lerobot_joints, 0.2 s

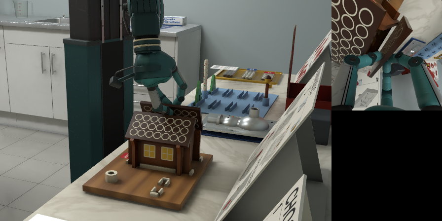R joints 56 13 92 5 -91 -152, 329 -247 953, 9 52 -85, -22 84 50, 10, tips 0 -20 152, 9 5 150, -9 5 151. Torso joints 840. Base. Camera 858 -1068 1234, -53 80 -29, 83 56 2
{"j1.pos": 55.5, "j2.pos": 13.2, "j3.pos": 91.6, "j4.pos": 5.5, "j5.pos": -91.1, "j6.pos": -152.0, "grip.pos": 7, "thumb_x.pos": 0.0, "thumb_y.pos": -19.9, "thumb_z.pos": 151.8, "index_x.pos": 9.0, "index_y.pos": 5.2, "index_z.pos": 149.6, "middle_x.pos": -8.7, "middle_y.pos": 5.0, "middle_z.pos": 151.0, "t1.pos": 840.2, "forward.pos": 0.0, "left.pos": 0.0, "turn_left.pos": 0.0}

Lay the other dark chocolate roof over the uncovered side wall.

{"j1.pos": 55.8, "j2.pos": 14.2, "j3.pos": 90.5, "j4.pos": 5.5, "j5.pos": -91.2, "j6.pos": -152.2, "grip.pos": 15, "thumb_x.pos": 0.0, "thumb_y.pos": -23.1, "thumb_z.pos": 152.0, "index_x.pos": 15.0, "index_y.pos": 8.6, "index_z.pos": 151.7, "middle_x.pos": -15.6, "middle_y.pos": 9.4, "middle_z.pos": 152.5, "t1.pos": 840.3, "forward.pos": 0.0, "left.pos": 0.0, "turn_left.pos": 0.0}
